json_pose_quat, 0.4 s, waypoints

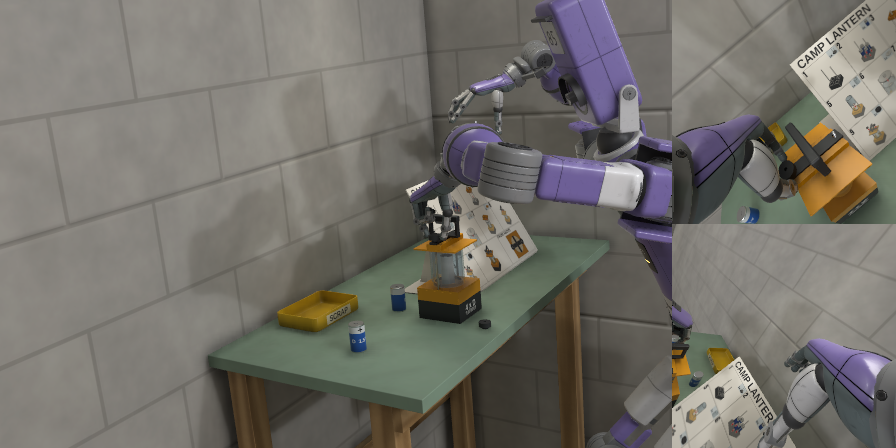R 321 -382 391, 34 0 -94, 94 0 34, 96, tips 15 -12 123, 21 106 124, 4 106 125, -13 107 122. L 467 -81 201, 1 1 -100, -74 67 0, 18, tips 15 -24 124, 15 -69 125, 7 -44 69, -10 -40 60. Base. Camera 593 1596 643, 5 -97 -23, -99 -3 -11
{"right": {"position": [0.321, -0.382, 0.391], "rotation": [0.123, 0.696, 0.696, 0.124], "gripper": 0.096, "thumb": [0.015, -0.012, 0.123], "index": [0.021, 0.106, 0.124], "middle": [0.004, 0.106, 0.125], "ring": [-0.013, 0.107, 0.122]}, "left": {"position": [0.467, -0.081, 0.201], "rotation": [0.005, -0.405, 0.914, 0.003], "gripper": 0.018, "thumb": [0.015, -0.024, 0.124], "index": [0.015, -0.069, 0.125], "middle": [0.007, -0.044, 0.069], "ring": [-0.010, -0.040, 0.060]}, "base": [0.000, 0.000, 0.000]}

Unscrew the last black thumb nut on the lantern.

{"left": {"rotation": [0.003, -0.112, 0.994, -0.003], "gripper": 0.013, "thumb": [0.015, -0.029, 0.124], "index": [0.015, -0.066, 0.125], "middle": [0.006, -0.044, 0.074], "ring": [-0.010, -0.040, 0.066]}}
